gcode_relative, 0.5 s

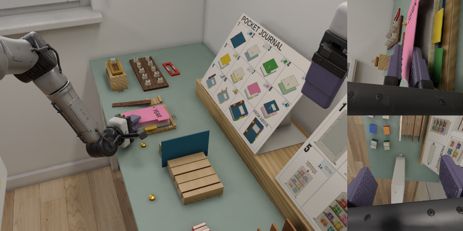R 544 33 543, -2 13 -99, 95 30 2, 94. L 356 624 54, 72 68 -14, 1 -21 -98, 13. Base. Camera 229 -244 768, 23 75 -62, 96 -30 0

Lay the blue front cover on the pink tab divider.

T2 G91 G1 X-18.5 Y-17.0 Z0.0
